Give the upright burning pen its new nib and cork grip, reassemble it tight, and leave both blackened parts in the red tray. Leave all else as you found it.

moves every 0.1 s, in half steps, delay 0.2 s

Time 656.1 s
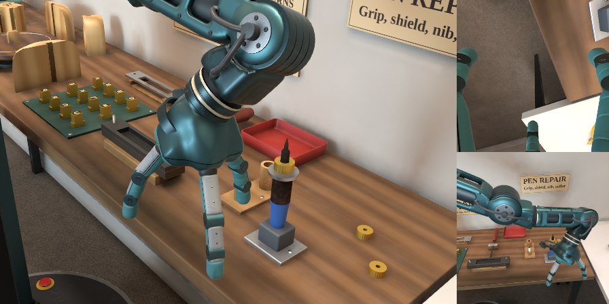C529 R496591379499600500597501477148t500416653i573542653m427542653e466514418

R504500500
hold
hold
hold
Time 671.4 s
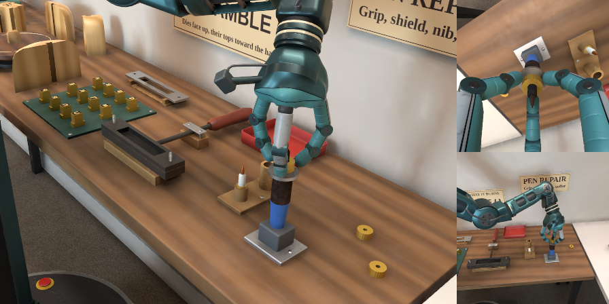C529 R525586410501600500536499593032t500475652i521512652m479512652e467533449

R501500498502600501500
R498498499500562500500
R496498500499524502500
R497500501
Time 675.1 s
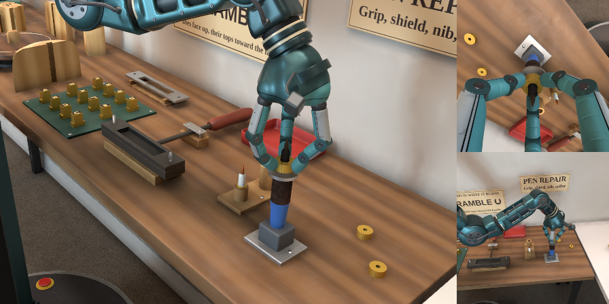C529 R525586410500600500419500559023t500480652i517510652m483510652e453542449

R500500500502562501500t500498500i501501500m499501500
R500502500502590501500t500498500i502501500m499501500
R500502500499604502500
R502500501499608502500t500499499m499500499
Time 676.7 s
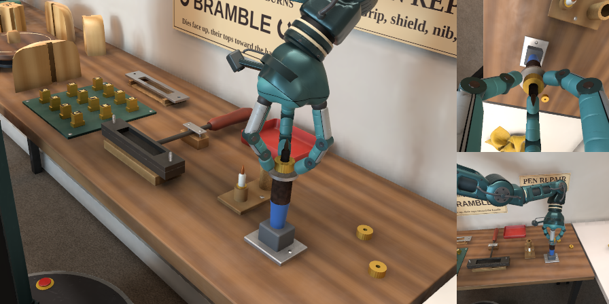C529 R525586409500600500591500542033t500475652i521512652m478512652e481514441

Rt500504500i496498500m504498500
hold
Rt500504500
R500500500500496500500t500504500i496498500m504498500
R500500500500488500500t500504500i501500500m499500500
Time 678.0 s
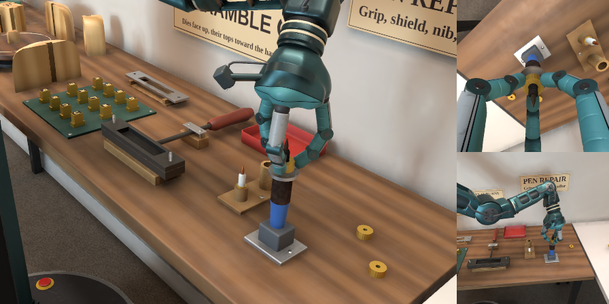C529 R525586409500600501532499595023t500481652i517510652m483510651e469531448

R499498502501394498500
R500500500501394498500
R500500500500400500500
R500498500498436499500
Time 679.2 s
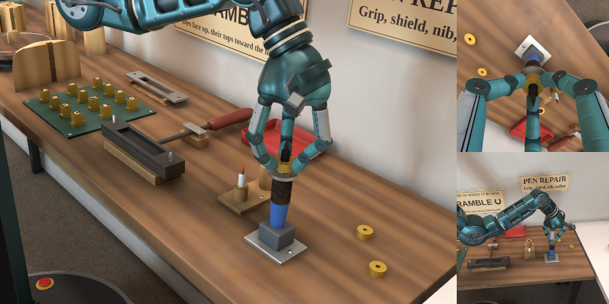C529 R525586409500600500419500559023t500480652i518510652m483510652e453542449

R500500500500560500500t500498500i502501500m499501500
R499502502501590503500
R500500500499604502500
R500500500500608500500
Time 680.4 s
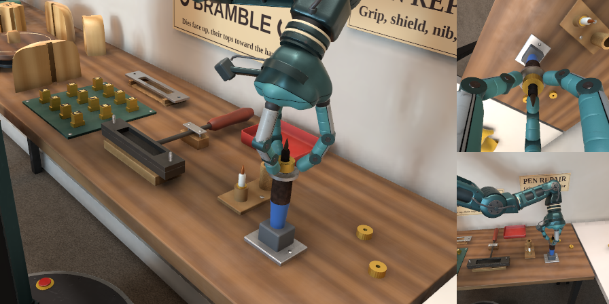C529 R525586410501600501575499566032t500476652i521512652m479512652e477521444

hold
hold
R500500500
hold
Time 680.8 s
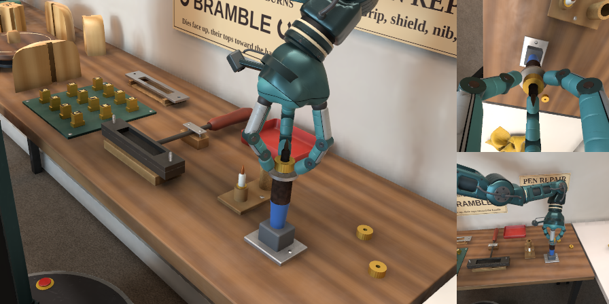C529 R525586409500600500591500542034t500475652i522513652m479512652e481513441

Rt500504500i496498500m504498500
hold
Ri496498500
R500500500500498500500t500504500i496498500m504498500
R500500500500492500500t500504500i501500500m500500501
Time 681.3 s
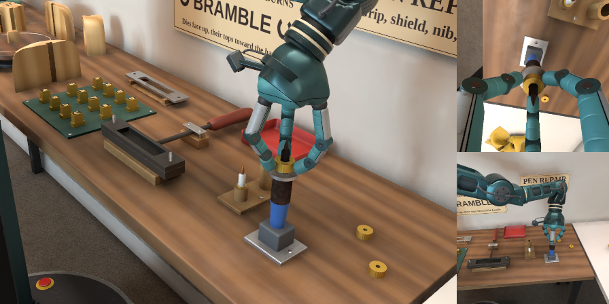C529 R525586409500600500591500542029t500477652i520511652m481511652e481513441

R500500500500484500500t500501500i497498499m502499499
R500500500500462500500t500506497i490494495m510494495
R502500501501428498500t500511494i482490490m517490490
R500500500501402498500t500514493i480489489m519489489
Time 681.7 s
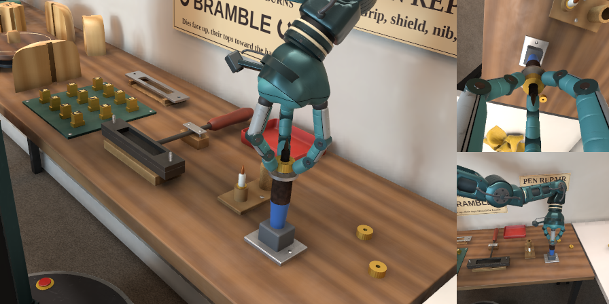C529 R525586409500600500588500548026t500479653i519511653m481511653e480515442

R499498502500394500500
R499498502498392499500
R500498500498392499500
R498498499500392500500
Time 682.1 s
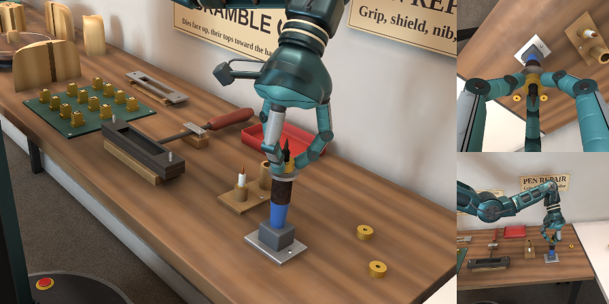C529 R525586409500600501543499590023t500480652i517510652m483510652e471529448

R498498499500392500500
R498496499501392498500
R498496499501392498500
R498496499499412497500
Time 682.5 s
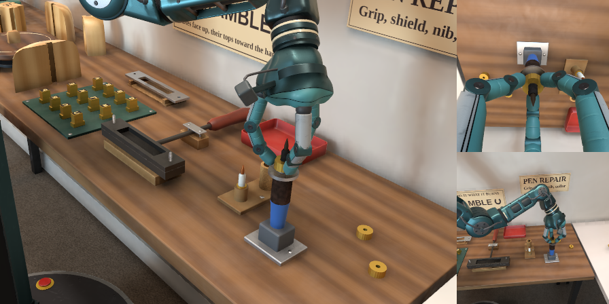C529 R525586410499600501466499594023t500480652i517510652m483510652e459539450

R500496500499454497500
R500496500500486500500
hold
hold
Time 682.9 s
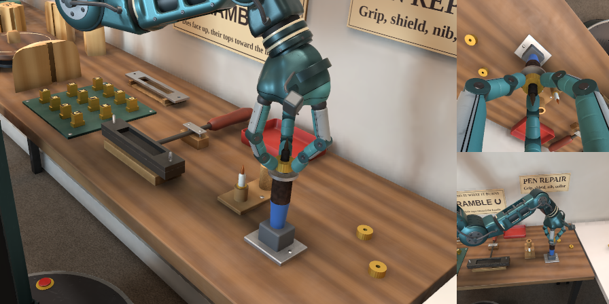C529 R525586410501600500419500559023t500480652i517510652m483510652e453542449

R500498500t500507497i490494495m510494495
R498500499500504500500t500501500i499499500m501499500
R498500499500514500500t500499500i501500500m499500500
R500500500500530500500t500498500i501501500m499501500
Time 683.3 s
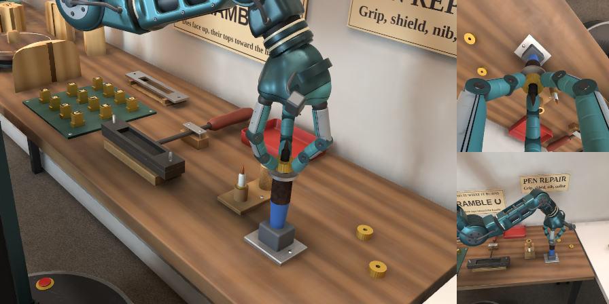C529 R525586410500600500419500559023t500480652i517510652m483510652e453542449

R500500500502562501500t500498499i502501499m499501499
R499500502502590501500t500498499
R500500500499604502500t500498500
R502502501499606502500t500499500
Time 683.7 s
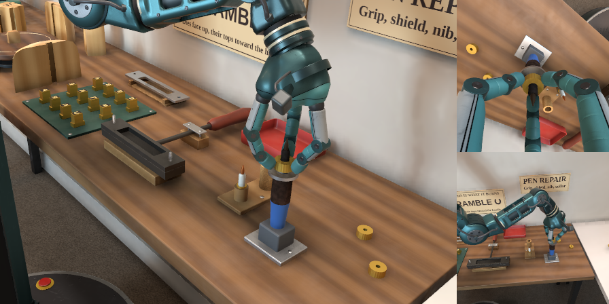C529 R525585409500600501436500576028t500478652i519511652m481511652e455541450

R502500501499606502500
R500500500499606502500i501501500m499501500
R501498498498608499500
R501500498500606500500t500500501i501501501
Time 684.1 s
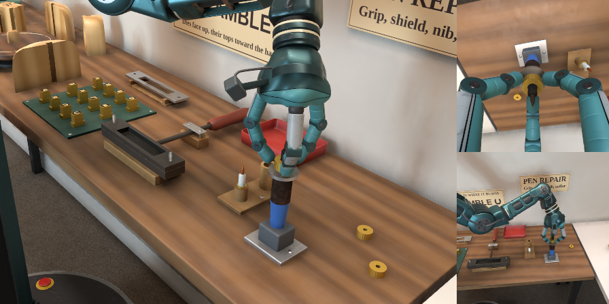C529 R525586410500600501506499600030t500476651i520511652m480511652e464535450

R501500498500604500500t500499501m499501501
R503498499499598502500
R500498500499566502500
Rt500499500
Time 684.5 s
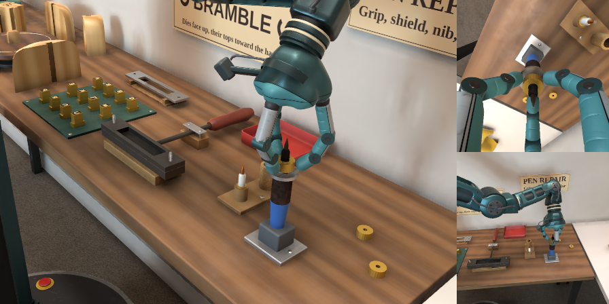C529 R525586409501600500575499567032t500476652i521512652m479512652e476522444

Ri501500500
hold
hold
hold
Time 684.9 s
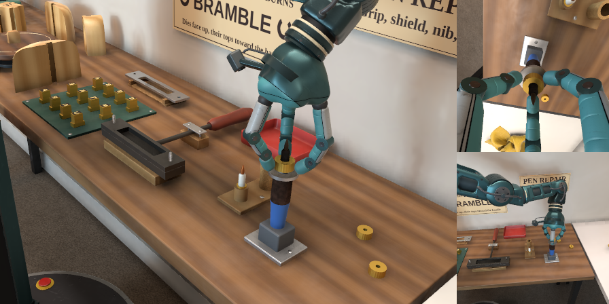C529 R525585409500600500591500542033t500475652i521512652m478512653e481514441

Rt500505500i496497500m505497500
hold
Rm505497500
R500500500500496500500t500505500i495497500m505497500
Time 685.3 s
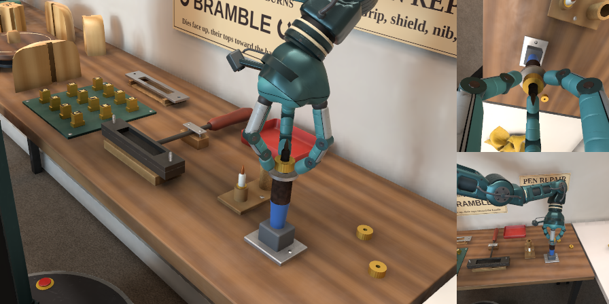C529 R525585409500600500590500543033t500476652i522512653m479512653e481514441

R500500500500488500500t500503499i495497498m505497498
R500500500500474500500t500509496i488493494m512493493
R500502500500440500500t500514492i481489488m519489488
R500500500500410500500t500515492m519489488
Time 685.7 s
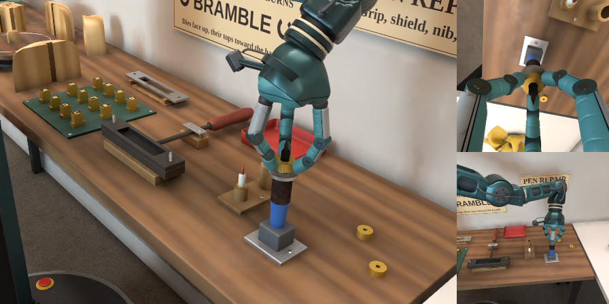C529 R525585409500600500589500546025t500479653i519511653m482510654e481515442

R499498502500396500500t500514493m518490489
R499498502501392498500
R498498499501392498500
R498498499498392499500
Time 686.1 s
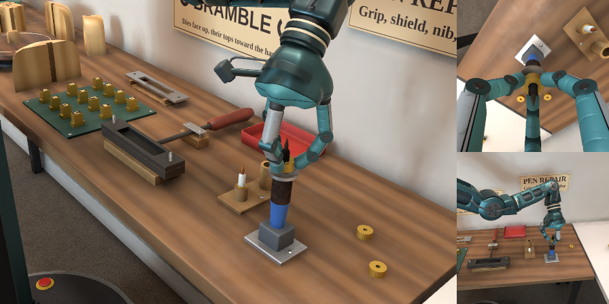C529 R525586409500600501550500587023t500480652i517510652m484509652e472527447

R498498499498392499500
R498498499500392500500
R498496499501392498500
R498496499501400498500
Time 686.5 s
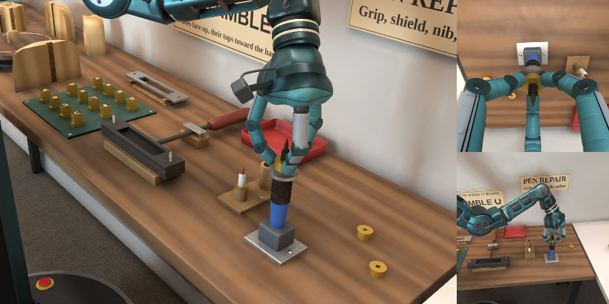C529 R525586410500600500474500596023t500480652i517510652m484509652e460538450

R498496499501436498500
R501496498501476498500
hold
hold
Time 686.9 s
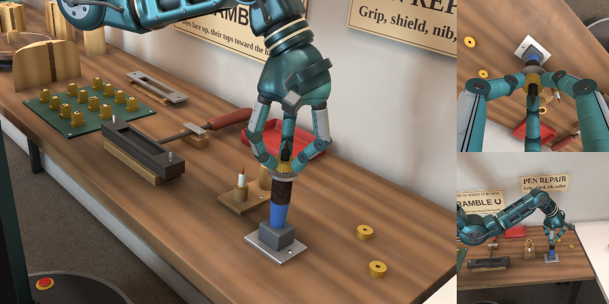C529 R525585410500600500420500560023t500480652i517510652m483510652e453542449

R500498500t500510495i487492493m514492492
R498500499500504500500t500504499i495497498m505497498
R498498499500514500500t500499500i501500500m499500500
R500498500500530500500t500499500
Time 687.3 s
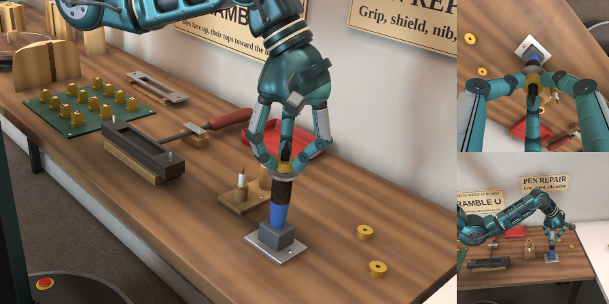C529 R525585410500600500419500559023t500480652i517510652m483510652e453542449

R500500500501560503500t500498500i502501500m499501500
R499502502501590503500t500498500i502501500
R500502500500604500500t500498500m499501500
R502500501500606500500m499500499
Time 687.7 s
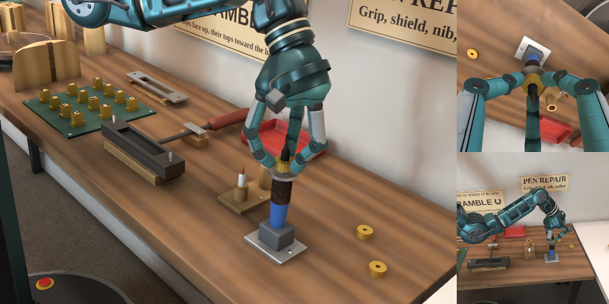C529 R525585409500600501442499582028t500478652i519511652m481511653e455541450

R502500501499606502500
R501500498499608502500m498501500
R501500498499608502500t500499500i501501500
R503498499500606500500
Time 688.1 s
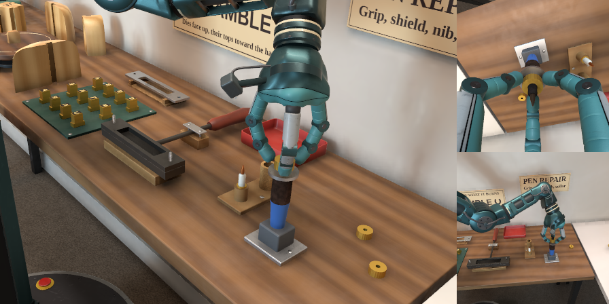C529 R525586410500600501516499599030t500476652i520512652m480512652e464535450

R502498501500604500500t500499500
R500500500499598502500
R498498499499566502500
hold
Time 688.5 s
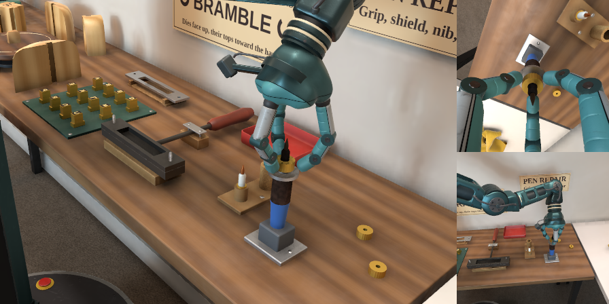C529 R525585410501600500580499559033t500475652i521512652m479512653e476522444

hold
hold
hold
Rt500501500i498499500m502499500
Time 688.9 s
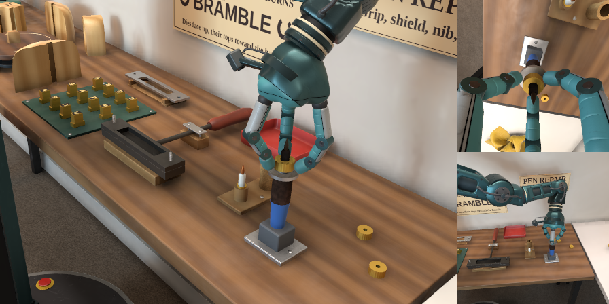C529 R525585409500600500591500542033t500475652i521512652m479512653e481514441

R500502500t500504500i496498500m504497500
hold
R500500500500496500500t500504500i496498500m505497500
R500500500500488500500t500504500i501500500m501500500
R500500500500474500500t500502499i496498498m504498498
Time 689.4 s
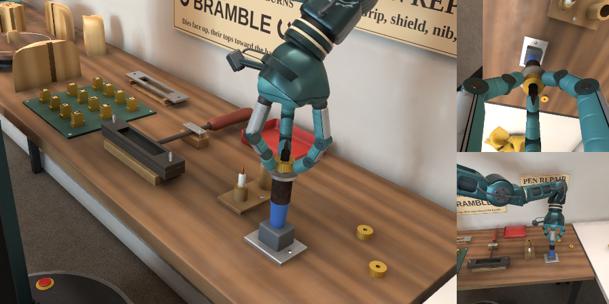C529 R525585409500600500590500543027t500478652i519511653m481511653e481514441

R500500500500440500500t500507496i489493494m511494494
R502500501501410498500t500513494i481489490m518490490
R499500502499396497500t500514493i480489489m519489489
R499498502498392499500i481489490
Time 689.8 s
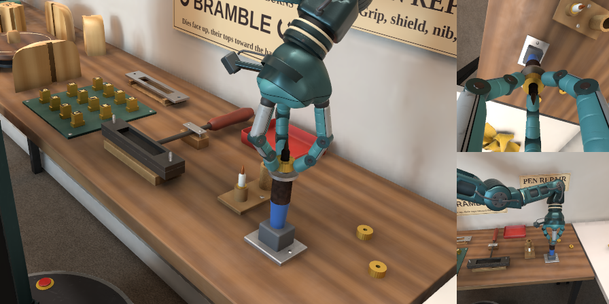C529 R525585409500600501578500562025t500479652i518511652m482510652e478520444

R500498500500392500500m518490490
R498498499500392500500i482490490
R498498499500392500500
R498498499498392499500
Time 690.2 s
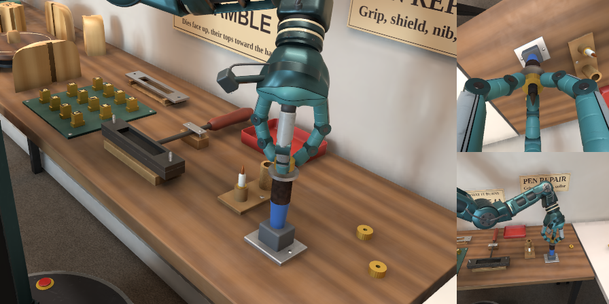C529 R525586410500600501513499599023t500480651i517510652m483510652e466534449

R498496499501392498500
R498496499501400498500
R500496500501436498500
hold
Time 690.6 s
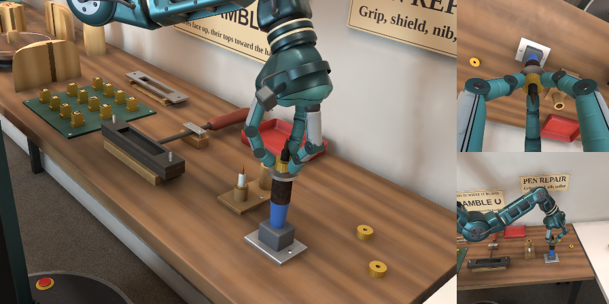C529 R525585410499600500439499579023t500480651i517510652m483510652e455541450

hold
hold
R500498500t500507498i491494496m509495496
R498500499500504500500t500499500i499500500m501500500
R498500499500514500500i501500500m499500500
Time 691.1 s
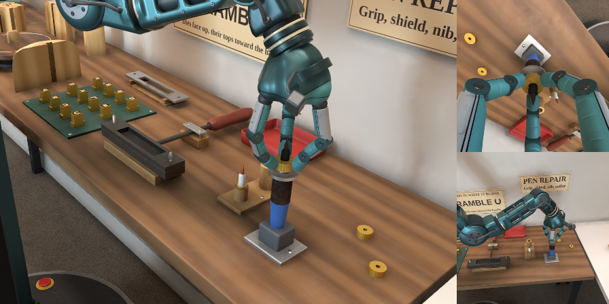C529 R525585410500600500419500559023t500480651i517510652m483510652e453542449

R500500500500530500500t500498500i501501500m499501500
R500500500500560500500t500498499i502501499m499501499
R499502502499590502500
R500502500499604502500t500499500
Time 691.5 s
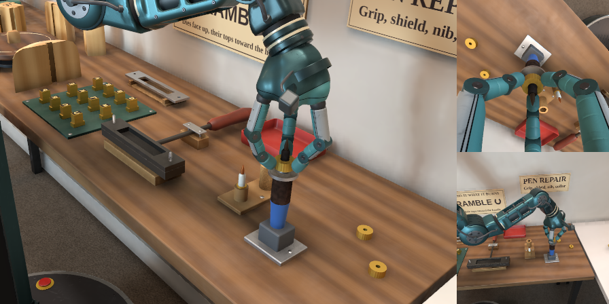C529 R525585409500600500426500567027t500478652i518511652m481511653e454542449

R502500501500606500500i501501500
R502498501500608500500
R503498499500608500500m499500500
R503500499499608502500
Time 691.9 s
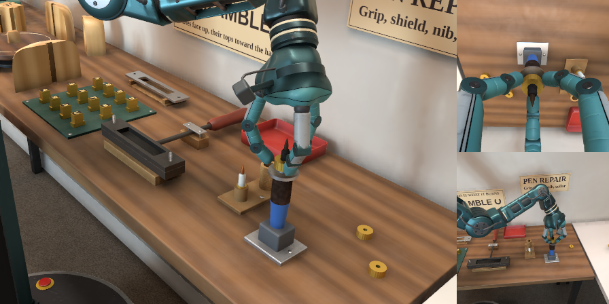C529 R525585410500600501487499599030t500477652i520511651m480511652e461537450

R501500498499606502500i501501500m498501500
R500498500500606500500t500499501i501501501
R500498500500600500500
R498498499499564502500
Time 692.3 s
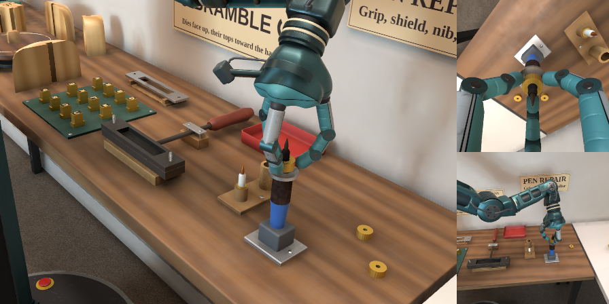C529 R525585410500600500561500579031t500477652i520512652m480512652e474525446

Rt500499500
hold
hold
hold
